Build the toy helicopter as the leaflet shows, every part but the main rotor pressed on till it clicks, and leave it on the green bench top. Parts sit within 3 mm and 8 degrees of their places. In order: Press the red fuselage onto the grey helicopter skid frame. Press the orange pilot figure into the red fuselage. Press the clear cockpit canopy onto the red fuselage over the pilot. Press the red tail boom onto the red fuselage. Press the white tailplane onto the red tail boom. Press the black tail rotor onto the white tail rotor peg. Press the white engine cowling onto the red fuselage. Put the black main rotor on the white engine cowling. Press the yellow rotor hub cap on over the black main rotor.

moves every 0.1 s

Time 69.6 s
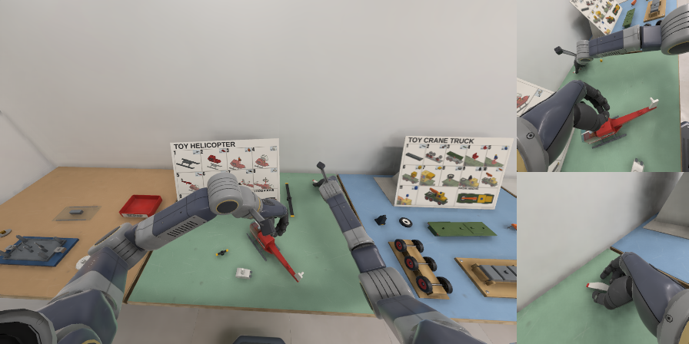C540 R573648401471572563589497545017t516524624i515570626m507544574r490540566l479539560e573620279 L511616315511598487421500439000t516456622i523445624m506445623r490460565l479461559e416602296

Lt502486494i499508497m499507497r500500497l501500497
Rt499505500i500494500 Lt499509503i501497502m500496502r500500502l500500502
R499502500 Lr500500502l500501503
Ri500494500 Lr500500502l500500502
Rt498505500i500494500 Lr500500501l500500501
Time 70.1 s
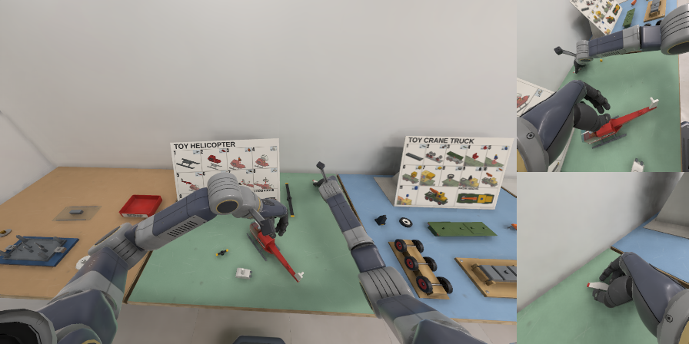C540 R573648402471572563589497545011t517528625i515564626m507544574r490540566l479539560e573620279 L511616316511598487421500439006t515463624i524443626m506442625r490459565l479461559e416602296

Ri501494500
Rt498505500i501493500
Rt498505500i501493500
Rt498502499i500497499
Rt498507498i501493497m500500499r500500499l500501499
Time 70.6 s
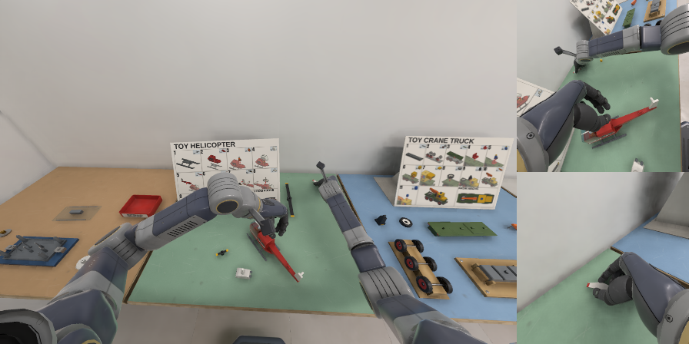C540 R573648402471572563589497545005t517531625i516558626m507544574r490540566l479539560e573620279 L511616316511598487421500439006t515464624i524443626m506442625r490460566l479461560e416602296

Rt498510497i501491496m500500497r500500497l501500497
Rl501500497
R500501498i501491497m500500497r500500497l501501497
R500500498m500500497r500500497l501500497
R500494499m500500497r500500497l500500498 L498500501
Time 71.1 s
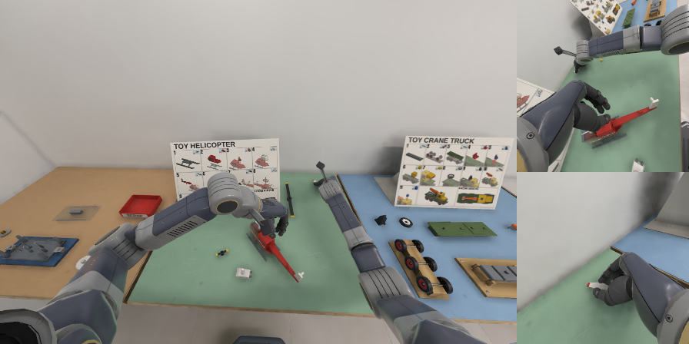C540 R573648401471572563589497545004t517531625i516557625m507544569r490540561l479539555e573620279 L511616315511598487421500439006t515464624i524443626m506442625r490460566l479461560e416602296

R500485499m500500497r500500497l500500498 L494500504501500501500
R498480495501497500500t500508498i501494499m500500497r500500497l500501498e508499498 L489500508502500502500
R494482486500491500500t499500500i500501501r500501498 L486499512503501502500
R490485478500485500500t500499500i500501500r499502500l500501500 L484499514504501503500
R486486472500483500500t500499501i500501501m499500508r500500508l500499507 L484499515505501504500
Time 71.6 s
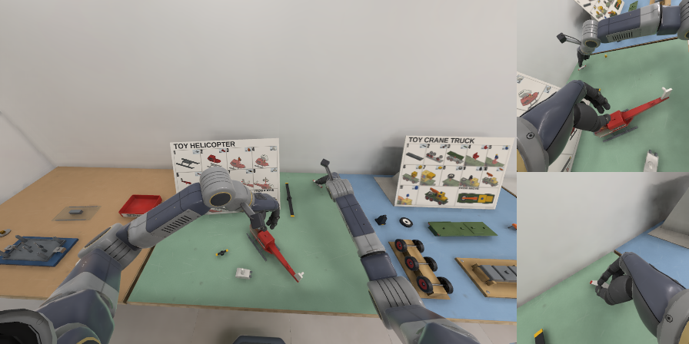C540 R569639394462572558581497558000t515537623i517552624m507544566r490541559l479540553e577622274 L504616322507599492420500440006t515464624i524443626m506442625r490460566l479461560e413601295

R484487468500482500500t500502501i500499501r500499508 L484500515505501504500e490493498
R482488467500482500500i500499501 L483502514504501503500e490493497
R481489465500482500500t500504500i500498500m500500502 L485506513504500503500
R480490464500482500500t500505500 L489510510504500503500
R480490463500481501500t500502499i500498499e505506478 L493515505503501502500
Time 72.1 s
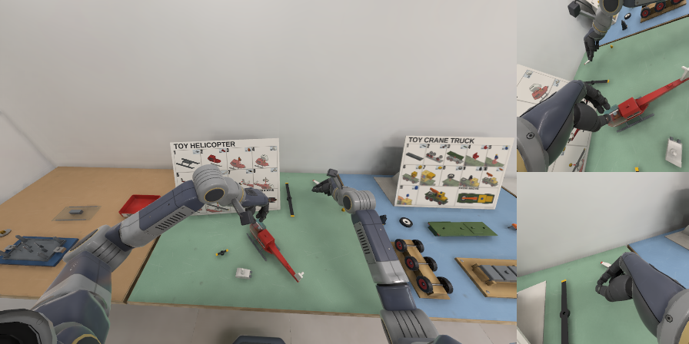C540 R559633375445572542558497581000t515540625i517552626m506543574r490540566l479539560e580628261 L497620330500600499420500441006t515464624i524443626m506442625r490460566l479461560e408599293

R480491462500481501500t500506498i501492498m500500498r500500498l500500498e505505479 L497519501
R480492462500482500500t501509497i502489497m500500497r500500497l501500497 L500516499
R479492462500482500500m500500497 L500507499
R478492462499482500500m500500497r500500497l501501497
R479493461499482500500t500506499i500497499m500500497r500500497l500500498
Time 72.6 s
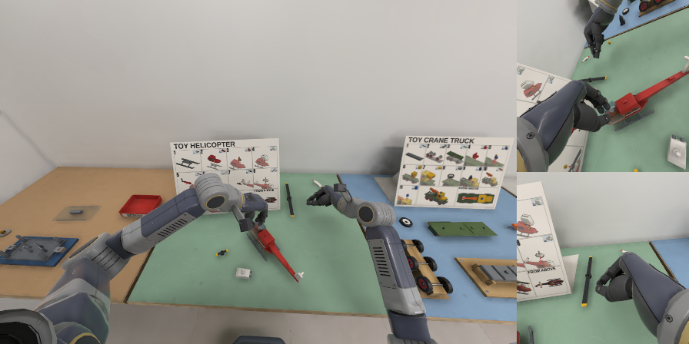C540 R547628354435572522528496596000t515539625i517549625m506544570r490540562l479540556e580631250 L496625330500600500419500441006t515464624i524443626m506442625r490460566l479461560e407603290

R479494461500481501500i500499500r500501498l500501498 L500500499
R479495462500481501500t501505499i499500500m500500501r499501500l500500501
R479495462499482500500t501509497i501495498m500500502r499501502l500500502e498502490
R479495462499482500500t501511497i501491497m500500499r500501500l500500499e499502491
R479496462499481500500i502490496m500500497r500501497
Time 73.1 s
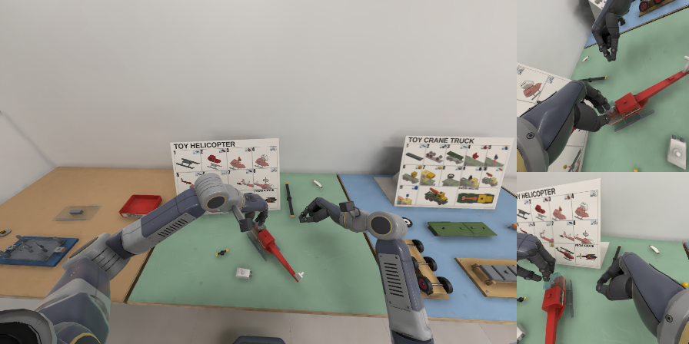C540 R535625333431572499494496600000t514542625i516552626m506544569r490541562l479540556e577634243 L496625330500600500419500441006t515464624i524443626m506442625r490460566l479461560e407603290

R479497463499481500500r500500497
R480498463500482500500t501509497i501491497m500500497r500500497l500501498
R480499464500482500500t501510497i501490497m500500497r500501497l500501498
R480500466499482500500l500501498
R482502468499482500500t501507497i501492497m500501499
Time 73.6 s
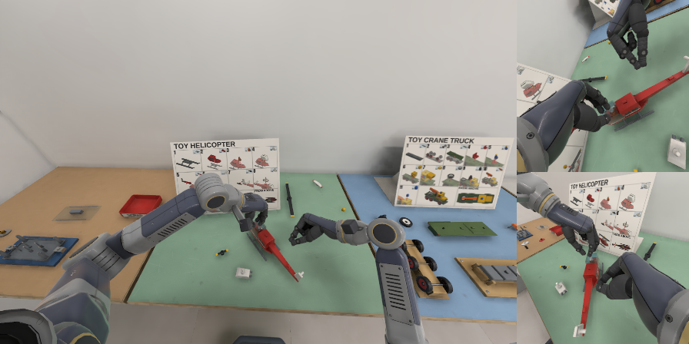C540 R525625313435572476461497592000t514542625i517552626m506544565r490542557l478541552e572635239 L496625330500600500419500441006t515464624i524443626m506442625r490460566l479461560e407603290

R485504471499483501500m500501501r500500501l501500501
R488505476499484501500t502508497m500500502l501499502e501500499
R493510483500488500500t502510497i502490497m500500501l500500501e498500496
R499520490m500500498r500501499l500500499e486504490
R501519495r500501498l500501498e482505490
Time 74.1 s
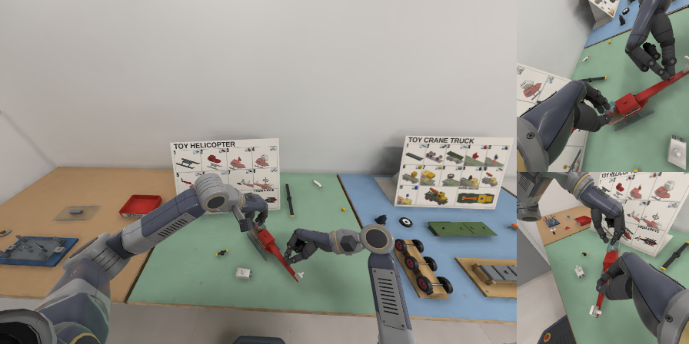C540 R521631303441572463444496583000t514542625i517552626m506544565r490543558l478541553e568637236 L496625330500600500419500441006t515464624i524443626m506442625r490460566l479461560e407603290

R500509497t501509497i501491497
Rt502508497
Rm500500501r500500501l500500501
hold
Rt501509497r500499501l500499501
Rm500500501
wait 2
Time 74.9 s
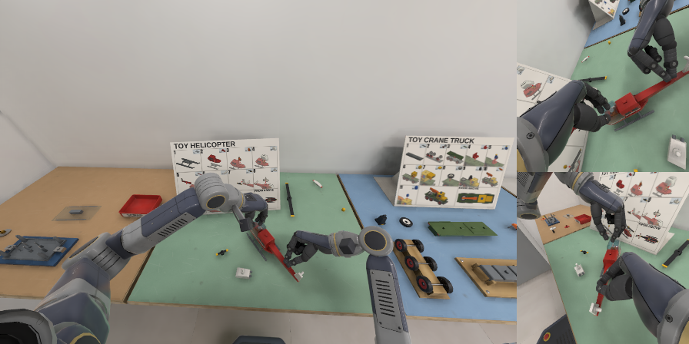C540 R521633302441572463444497583000t514541625i517551625m506544565r490542558l478541553e565637235 L496625330500600500419500441006t515464624i524443626m506442625r490460566l479461560e407603290

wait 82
Rt502507498i501494498m500500501r500500501l501500501
Rt501500499i500502500m500499504r499500503l501499503
Rt501492500i498511501m500499507r500499504
Rt501489500i498514500m500499507r500499502l500499502
Rm500500505r500500502l500500502
Rt500495500r500500502l500500502
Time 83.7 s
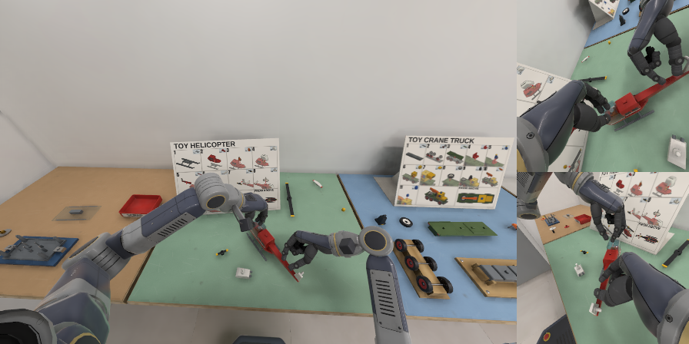C540 R521633302441572463444497583008t515530625i515562626m506543574r490541562l479540557e565637235 L496625330500600500419500441006t515464624i524443626m506442625r490460566l479461560e407603290

hold
Ri500501500r500500502l500500502
R502494501r500500502
R505482503
R509478507501503498500r500499501l501500501
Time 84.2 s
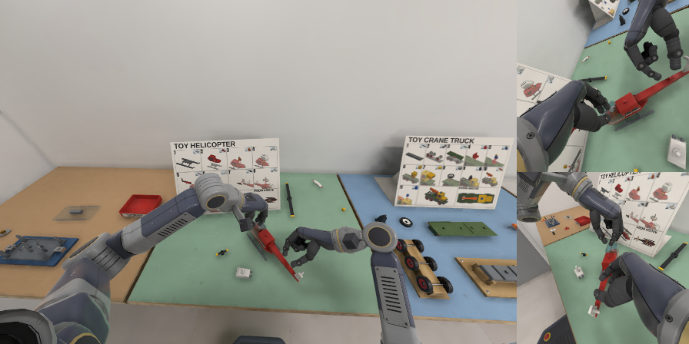C540 R522628304441572463444497583009t515529624i515564625m506543574r490541565l478540559e570636237 L496625330500600500419500441006t515464624i524443626m506442625r490460566l479461560e407603290

R511485512501508496500r500499501
R512492517501512494500
R514495521502514492500
R515497523502515492500
R515499524502516493500
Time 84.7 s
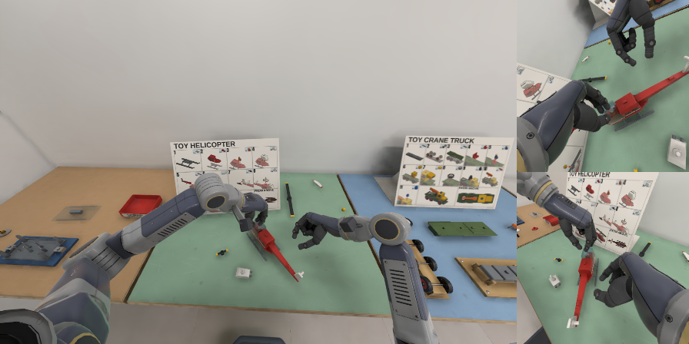C540 R530625316444580480466500594009t515529624i515564625m506543574r490540566l479540560e578633242 L496625330500600500419500441006t515464624i524443626m506442625r490460566l479461560e407603290

R515500525502517494500
R515501525502517495500
R515502526502517495500e507495506
R515503526501517495500
R516503527501517496500
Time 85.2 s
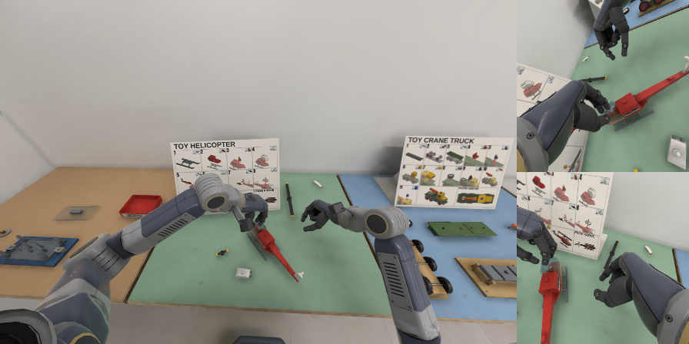C540 R539626331449586499498500600009t515529624i515564625m506543574r490540566l479540560e581631246 L496625330500600500419500441006t515464624i524443626m506442625r490460566l479461560e407603290

R515504527502517497500
R516504528502517498500
R516504528502518498500
R516505528502518499500
R516505529502517500500
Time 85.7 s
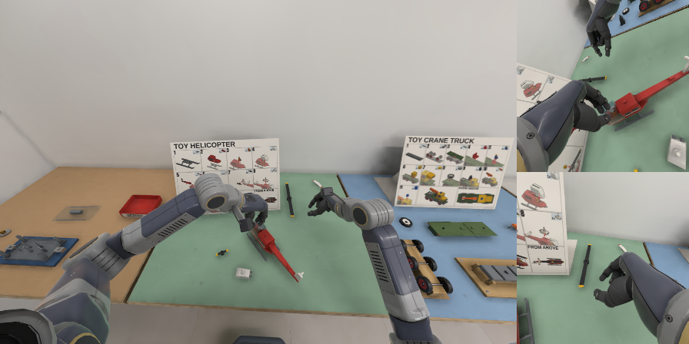C540 R548629348454587517530497595009t515529624i515564625m506543574r490540566l479540560e582630251 L496625330500600500419500441006t515464624i524443626m506442625r490460566l479461560e407603290

R517505530503517500500
R517506530503518501500e501496512
R517506530503518502500e502496513
R517506531504517502500
R517506532504517503500
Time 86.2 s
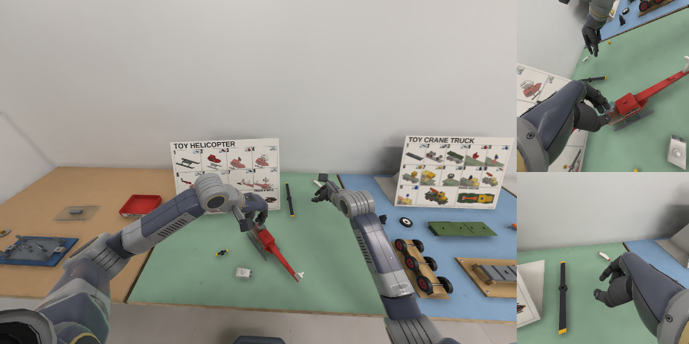C540 R558632367460584536559494580009t515529624i515564625m506543574r490540566l479540560e582628258 L496625330500600500419500441006t515464624i524443626m506442625r490460566l479461560e407603290

R518507532504517504500
R519507533504517504500
R519507534505516505500
R520506536506516505500e498489522
R521507537506516506500e498487525
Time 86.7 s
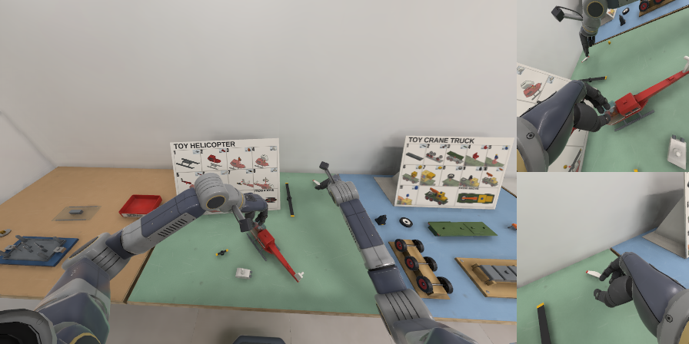C540 R569636387466577554581495558009t515529624i515564625m506543574r490540566l479540560e580624269 L496625330500600500419500441006t515464624i524443626m506442625r490460566l479461560e407603290

R519506534505514506500
R515504526504511504500
R510501516503507502500
R504500506
hold
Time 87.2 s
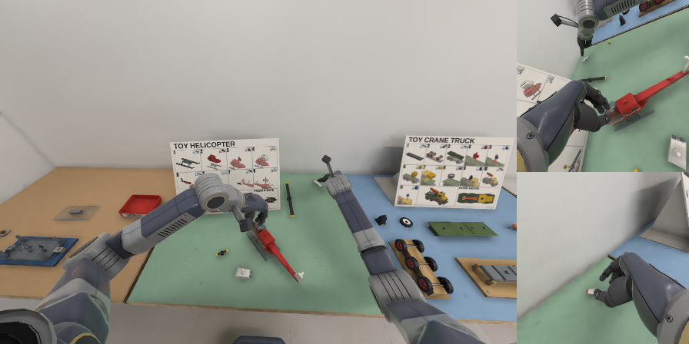C540 R574637398470572563589497546009t515529624i515564625m506543574r490540566l479540560e578619277 L496625330500600500419500441006t515464624i524443626m506442625r490460566l479461560e407603290

hold
hold
R499508501500499500500t500494500i500506500
R498516503500498500500
R497518504
R497516504
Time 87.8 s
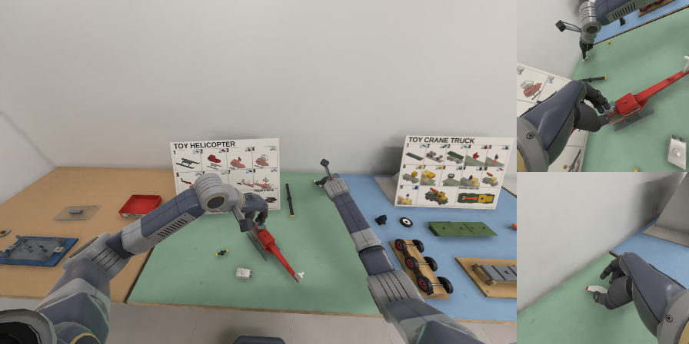C540 R574643399469572562588497548017t515524625i516569625m506543574r490540566l479540560e577620277 L496625330500600500419500441006t515464624i524443626m506442625r490460566l479461560e407603290

R498513503
R499509502
R499505501
Rt499500500
hold
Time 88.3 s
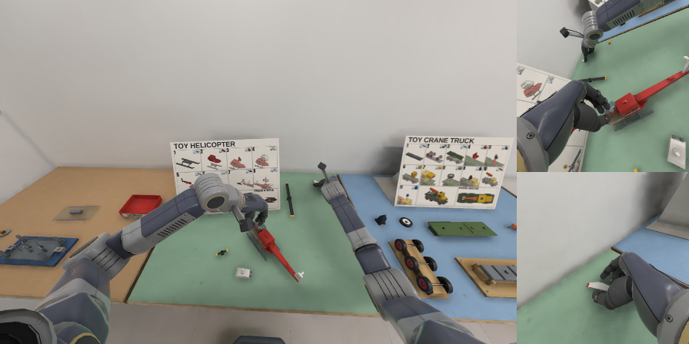C540 R573647401469572562588497548017t516524624i516570625m506543574r490540566l479540560e576620278 L496625330500600500419500441006t515464624i524443626m506442625r490460566l479461560e407603290

Rt498500500
Rt498504500i499496500
R500502499t498505500
R500503499i500495500
Rt498505500i500495500
R501502499499500500500t498505500i501495500
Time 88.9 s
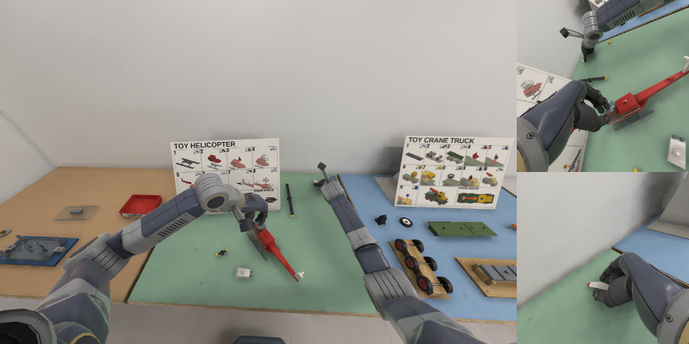C540 R573647401469572562588497548010t517529625i515564626m506543574r490540566l479540560e576620278 L497625330500600500419500441006t515464624i524443626m506442625r490460566l479461560e407603290

Rt498505500i501494500
Rt498505500i501494500
R501502498t497506500i500495500
Rt498503499i500497499
Rt498507497i501494497m500500498r500500498l500500499
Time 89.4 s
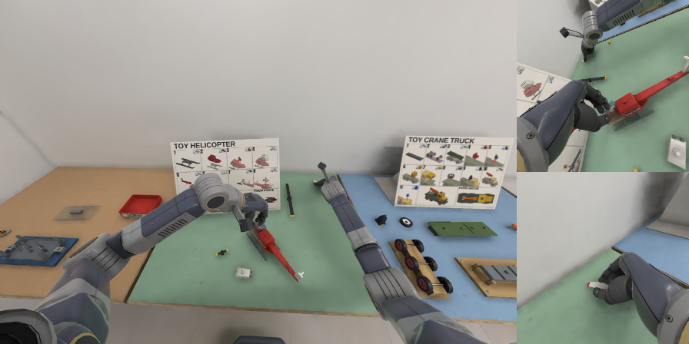C540 R573647401468572562588497548005t518531625i516559626m506543574r490540566l479540560e576620278 L496625330500600500419500441006t515464624i524443626m506442625r490460566l479461560e407603290

Rt498510496i501491496m500500497r500500497l500500497
Ri501492497m500500497
Ri501492498m500500497r500500497l501500497
Rm500500497r500500497
Rm500500497l500500498
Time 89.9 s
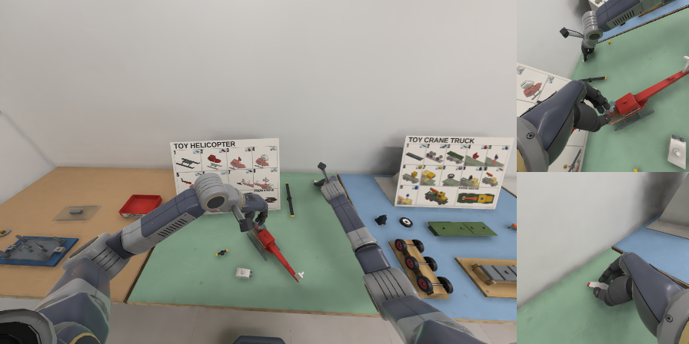C540 R573647401469572562588497548004t517532624i516558625m506544570r490540561l479540555e576620278 L496625330500600500419500441006t515464624i524443626m506442625r490460566l479461560e407603290

R501501498m500500497r500500497l500500498
hold
Rm500500497r500501497l500501498
hold
Rm500500497l500501498
Rm500500497r499501499
hold
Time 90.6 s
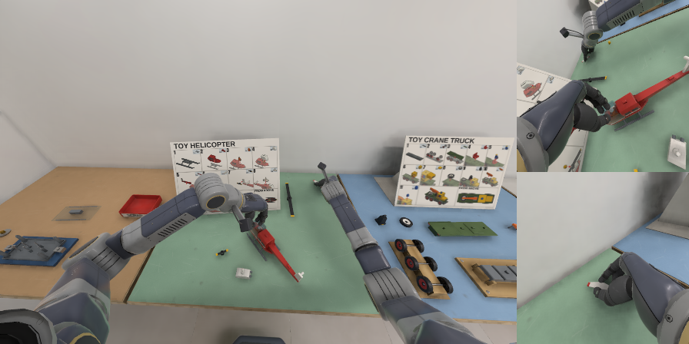C540 R573647401469572562588497548004t517532624i516559625m506544563r490541557l478541552e576620278 L496625330500600500419500441006t515464624i524443626m506442625r490460566l479461560e407603290

hold
R501500499m500501499r500501499l500501499
R501499499
R500497499
R500495499t499506498i501494498m500500501r500501500
R500493499t500504499i501495499m500500503r500500502l501499502
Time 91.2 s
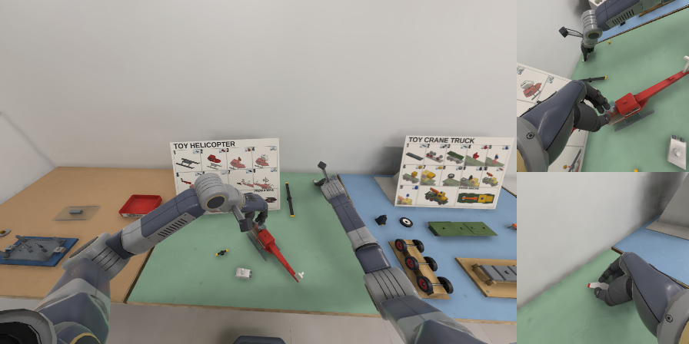C540 R573647401469572562588497548004t515533624i516559625m506545563r490542556l478542551e576619278 L496625330500600500419500441006t515464624i524443626m506442625r490460566l479461560e407603290

R500493499m500499504r500500503l501499503
R500495499t500503499i500498499r500499503
Ri500499500m500499502l500499502
Rt500502500
Rm500500501r500500501
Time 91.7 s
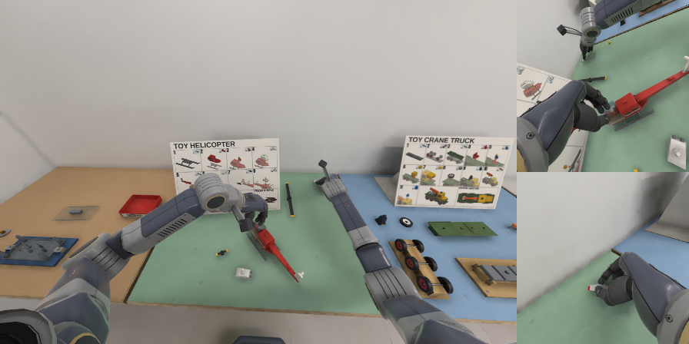C540 R573645401469572562588497548000t516536623i516555625m507544567r490541560l478540554e576619279 L496625330500600500419500441006t515464624i524443626m506442625r490460566l479461560e407603290

Ri500498499
R499501498t500503500
R499502498i500498499
R500502499
R500503499
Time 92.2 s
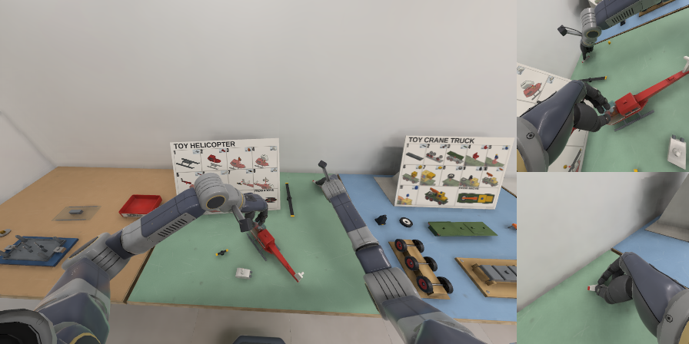C540 R573645401469572562588497548000t516537624i516554624m507544568r490541560l478540554e576619278 L496625330500600500419500441006t515464624i524443626m506442625r490460566l479461560e407603290

hold
Rt499503499i500498500
Ri500497500r500500499
Rt499504499i500496499m500500499l500501499
Ri501497499
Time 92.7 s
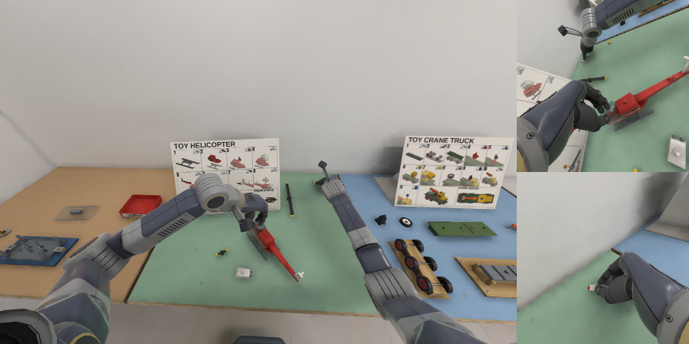C540 R573645401469572562588497548000t516538624i516554625m507544567r490541560l478540554e576620279 L496625330500600500419500441006t515464624i524443626m506442625r490460566l479461560e407603290

Rt500501500i500499500l501500500
Rt500499500i500502500m500500501r500500501l500499501
Rt500498500i499503500
Rt499496500i499504500
Rt499495500i499505500
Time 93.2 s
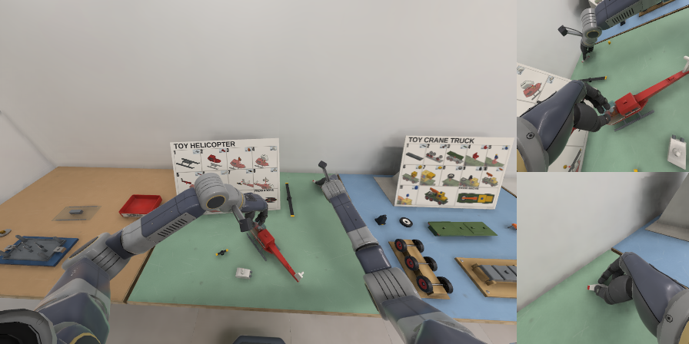C540 R573646401469572562588497548000t517536624i516556625m507544568r490541560l478540555e576620278 L496625330500600500419500441006t515464624i524443626m506442625r490460566l479461560e407603290

Rt498487500i499514500m500500502r500500502l501500502
Rt498486500i499515500m500499504
Rt498487500i499510501m500500505r500500502l500500503
Rt500497500i500502500m500499503r500500502l500500502
Rt500502500m500500502r500500502l500500502
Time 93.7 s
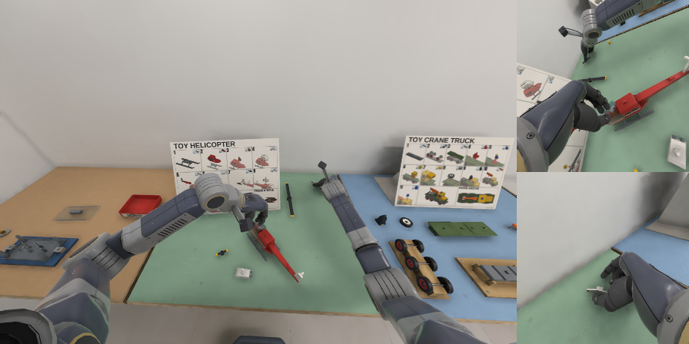C540 R573646401469572562588497548021t515521624i515571625m507543573r490541563l478540558e576620278 L496625330500600500419500441006t515464624i524443626m506442625r490460566l479461560e407603290

Rr500500502
hold
Rr500499501l501499501
Rr500499501
hold
R500497500
R501496500
R503497501e504495503
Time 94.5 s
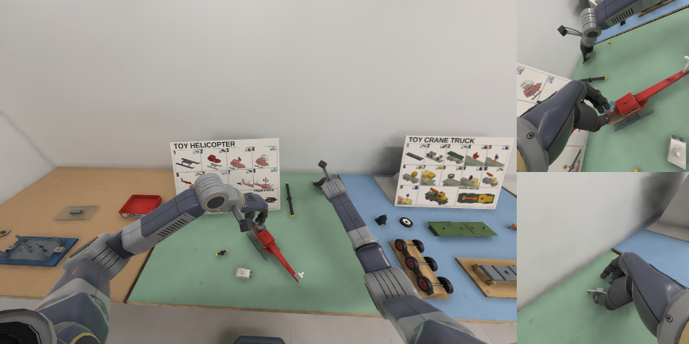C540 R573646401469572562588497548018t515523624i515570625m507543573r490540566l479539560e576619279 L496625330500600500419500441006t515464624i524443626m506442625r490460566l479461560e407603290

R505498502
R506498502
R506498502
R505498502
R504498502
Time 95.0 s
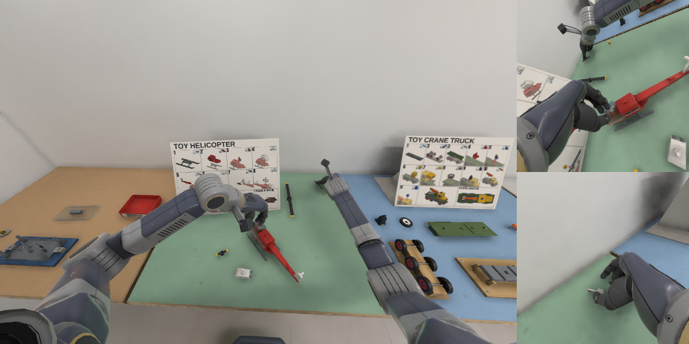C540 R576645403469572562588497548018t515523624i515570625m507543573r490540566l479539560e578617280 L496625330500600500419500441006t515464624i524443626m506442625r490460566l479461560e407603290

R503498501
R502498500
R502498500
hold
hold
hold
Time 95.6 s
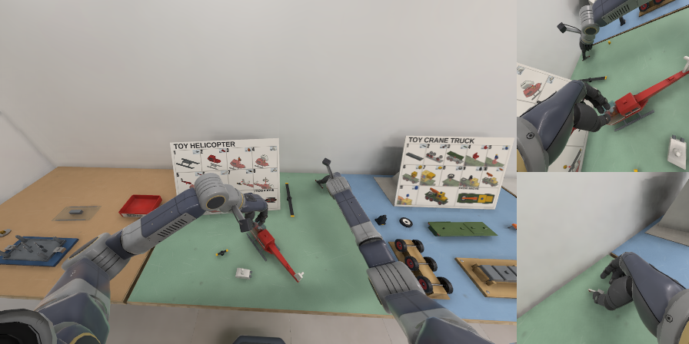C540 R577645403469572562588497548018t515523624i515570625m507543573r490540566l479539560e578617281 L496625330500600500419500441006t515464624i524443626m506442625r490460566l479461560e407603290

R490499496t500490500i500510500
R481500493t500487500i500513500
R481501493m500500501
hold
R516500504
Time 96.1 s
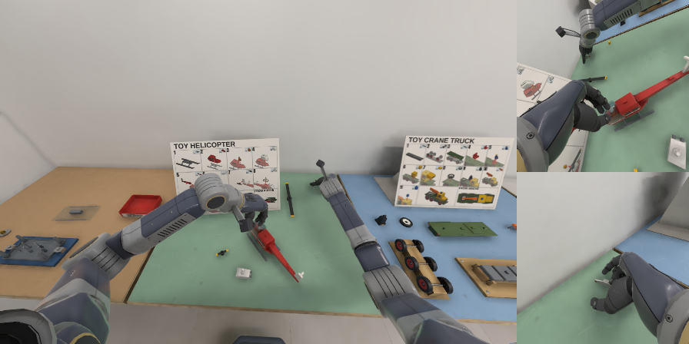C540 R571645401469572562588497548036t515511624i515583625m507543574r490540566l479539560e576619279 L496625330500600500419500441006t515464624i524443626m506442625r490460566l479461560e407603290

R539499511
R548494514
R543490512e516480512
R525492506e511486508
R508496501
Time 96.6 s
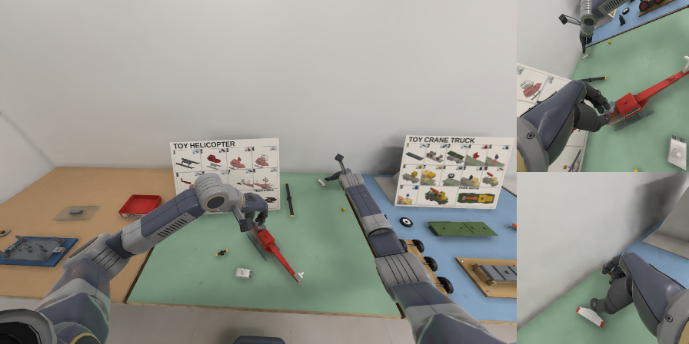C540 R591643408469572561588497548037t515510624i515583625m507543574r490540566l479539560e582611284 L496625330500600500419500441006t515464624i524443626m506442625r490460566l479461560e407603290

hold
hold
R486501493499505499500t500505500i500495500
R472502488497511498500t500513500i500487500
R467500486496513498500
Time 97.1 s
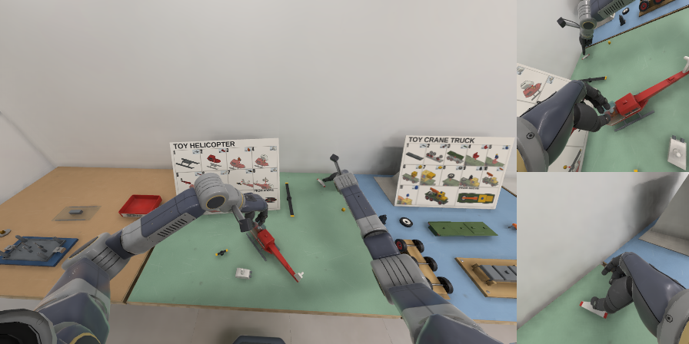C540 R585643405474574562591497541030t515515624i515577625m507543574r490540566l479539560e579613284 L496625330500600500419500441006t515464624i524443626m506442625r490460566l479461560e407603290

R469500487497512498500t500504500i500496500m500500499
R481505492498507499500t501516497i502485497m500500497r500500498l500501498
R493509497499503499500t500502500i500498500m499500500r500500501l500501500
R500509498t500502500i500497500r500500501
R499506499t500495502i499506502l500500501
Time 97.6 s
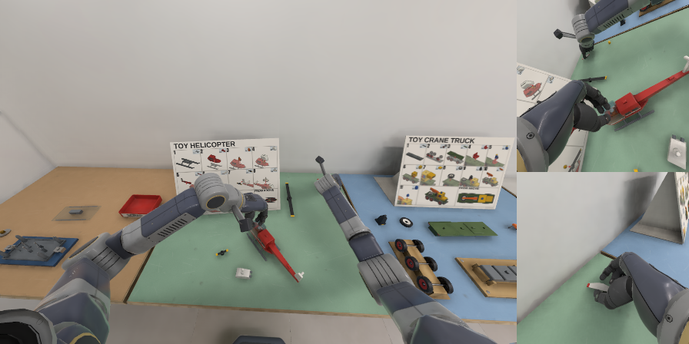C540 R578646402483577562595496530013t515527624i516566625m506543574r490540566l479540559e574615284 L496625330500600500419500441006t515464624i524443626m506442625r490460566l479461560e407603290

R500503499t500497501
R499501499
hold
Rt498497500
R500501499
hold
Rt498502501i499495500
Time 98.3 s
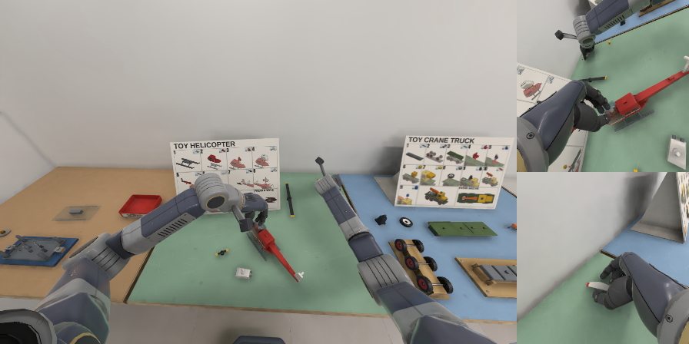C540 R578647402483576562595496530016t516525624i516569626m506543574r490540566l479539559e574616284 L496625330500600500419500441006t515464624i524443626m506442625r490460566l479461560e407603290

R500499498t499503500i500494499
R500498498t499504500i500493499
Rt499505500i501494500
Ri500496500
Rt499504500i500496500
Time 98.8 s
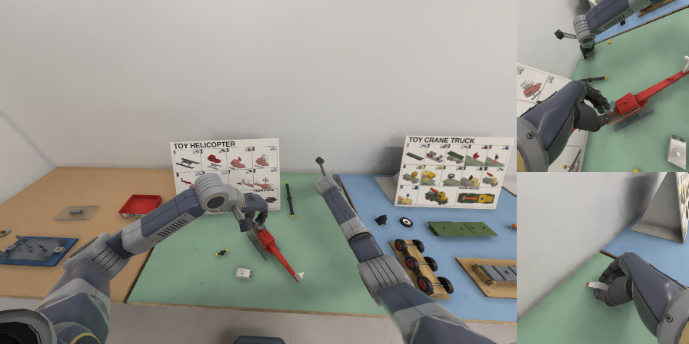C540 R578647402483577562595496530006t515531625i516561625m506543574r490540566l479539560e574616284 L496625330500600500419500441006t515464624i524443626m506442625r490460566l479461560e407603290

Rt499505500i500495500
Rt499506500
Rt500504499i500497499m500500499r500500499
Rt501505498i501496498m501500497r500500497l500500498
hold
Rm500500497r500500497l500500497
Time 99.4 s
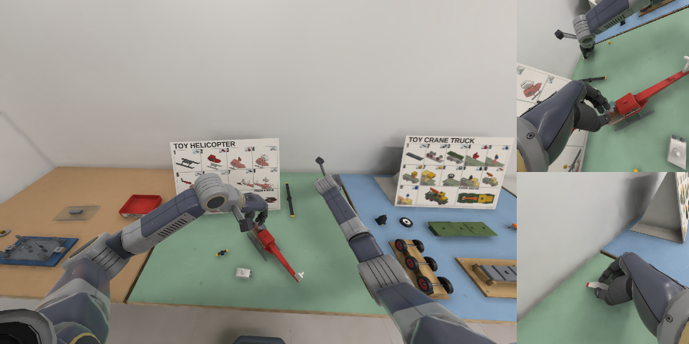C540 R578647402483577562595496530003t515533624i516559625m507543572r490540564l479539558e574616284 L496625330500600500419500441006t515464624i524443626m506442625r490460566l479461560e407603290

Rm500500497r500500497
Rm500500497l501501498
Rm500500497r500501498l500501498
R500499499500500501500t500503499i500497499m500500499
R501500499499500503500t500501500i500499500m500500501r500500501l500499500
R501500499498500505500t500499500i500501500l500499501
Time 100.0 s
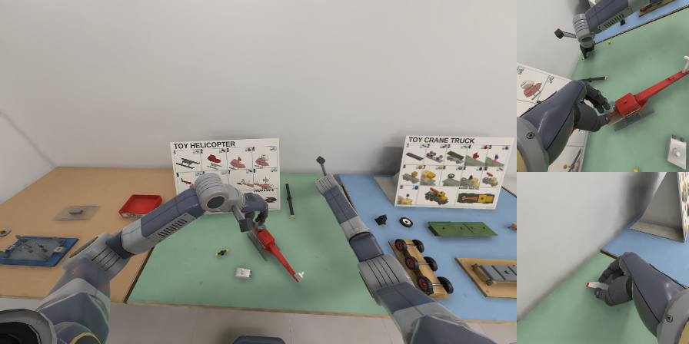C540 R578647402481577561595500530004t515532625i516560626m507543569r491541561l478540555e574615284 L496625330500600500419500441006t515464624i524443626m506442625r490460566l479461560e407603290

R501500499499500504500t500498500i500502500
Rt500497500i500503500l500500501
Rt500497500i500503500
hold
Rt500505500i500496500m500500505r500500504l501499504
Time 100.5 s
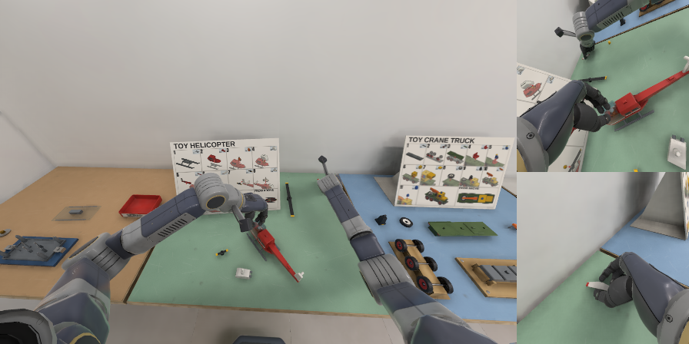C540 R578647402479577561595502530009t515529625i516563625m507543569r490540562l478540556e574615284 L496625330500600500419500441006t515464624i524443626m506442625r490460566l479461560e407603290

hold
Rt500506500i500495500
Rt500502499i500498499
Rt500506498i501493498m500500499r500500499l500501498
Rt500508497i501492497m500500497r500500497l500500497
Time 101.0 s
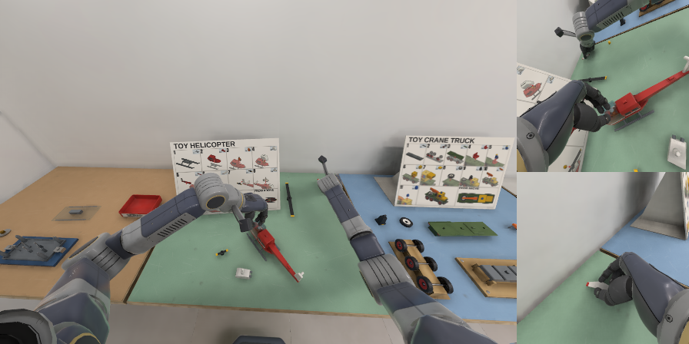C540 R578647402479577561595502530004t515533624i516560625m507544574r491540565l479539559e574615284 L496625330500600500419500441006t515464624i524443626m506442625r490460566l479461560e407603290

Rl501500497
Rm500500497r499500497l501500497
Rm500500497r499500497
Rm500500497l500500498
Rm500500497r500500497l500500498
hold
Rm500500497r500501498l500501498
